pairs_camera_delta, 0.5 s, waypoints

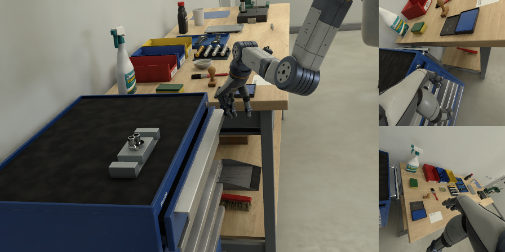R 247 -436 1426, 10 91 40, -55 -28 79, 96, tips 15 -12 123, 21 106 124, 4 106 125, -13 107 122, -28 104 102. L 158 -36 1428, 25 94 22, 58 4 -82, 59, tips 15 -10 124, 24 -83 126, 6 -85 125, -10 -40 66, -21 -39 60. Camera 625, -10 -91 -40

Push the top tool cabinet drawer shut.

R: position x=+0 y=+0 z=+0 | L: position x=-26 y=+2 z=+6 rotation rx=-0.1 ry=-0.3 rz=-0.1 grip=-1 thumb thumb_x=-1 thumb_y=+0 thumb_z=+0 index index_x=+0 index_y=+0 index_z=+0 middle middle_x=+1 middle_y=+1 middle_z=+1 ring ring_x=+0 ring_y=+0 ring_z=-1 little little_x=+1 little_y=+0 little_z=+0
